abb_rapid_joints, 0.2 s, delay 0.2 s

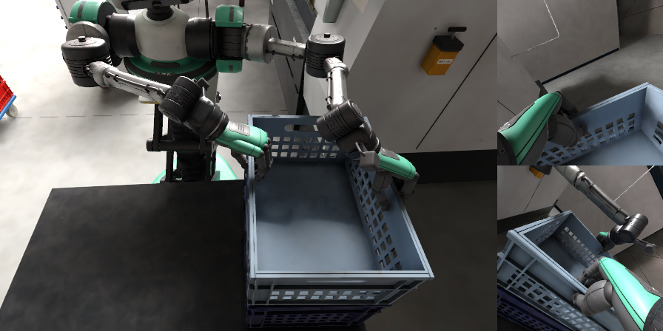R joints 114 -17 -87 39 123 -56 -43, 532 286 1067, 13 19 -97, -4 98 19, 0, tips 16 32 124, 21 47 123, 2 47 124, -13 48 121, -28 50 109. L joints 119 60 -101 72 48 -92 105, 613 563 1060, 31 17 -94, 6 -98 -16, 0, tips 15 -38 124, 18 -54 126, 5 -52 124, -12 -52 123, -28 -65 109. Torso joints 203. Camera 934 262 1553, -64 1 -77, -2 100 3
T_ROB_R: MoveAbsJ [113.6,-16.7,-87.4,39.1,123.5,-56.4,-43.4], vmax, fine, tool0;
T_ROB_R: g_MoveTo 0.0;
T_ROB_R: Set_thumb [15.9,32.2,124.0];
T_ROB_R: Set_index [21.0,46.8,122.8];
T_ROB_R: Set_middle [2.3,47.3,123.9];
T_ROB_R: Set_ring [-12.9,48.3,121.4];
T_ROB_R: Set_little [-27.8,50.3,109.0];
T_ROB_L: MoveAbsJ [119.4,60.5,-100.6,72.3,47.6,-92.4,104.7], vmax, fine, tool0;
T_ROB_L: g_MoveTo 0.3;
T_ROB_L: Set_thumb [14.8,-37.8,123.6];
T_ROB_L: Set_index [17.7,-53.9,125.6];
T_ROB_L: Set_middle [5.0,-52.2,124.4];
T_ROB_L: Set_ring [-12.4,-51.8,122.9];
T_ROB_L: Set_little [-27.7,-64.9,109.2];
Set_torso [202.7];

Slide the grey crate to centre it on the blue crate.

T_ROB_R: MoveAbsJ [113.6,-16.7,-87.4,39.1,123.4,-55.8,-43.1], vmax, fine, tool0;
T_ROB_R: g_MoveTo 4.9;
T_ROB_R: Set_thumb [16.0,30.2,123.8];
T_ROB_R: Set_index [21.0,50.1,122.9];
T_ROB_R: Set_middle [1.5,50.4,124.1];
T_ROB_R: Set_ring [-13.1,51.4,121.6];
T_ROB_R: Set_little [-27.7,52.7,109.0];
T_ROB_L: MoveAbsJ [119.1,60.4,-100.8,72.9,47.0,-92.7,105.6], vmax, fine, tool0;
T_ROB_L: g_MoveTo 4.8;
T_ROB_L: Set_thumb [15.2,-34.7,124.0];
T_ROB_L: Set_index [20.8,-56.2,125.6];
T_ROB_L: Set_middle [5.0,-55.2,124.6];
T_ROB_L: Set_ring [-12.6,-54.8,123.0];
T_ROB_L: Set_little [-28.1,-70.1,109.3];
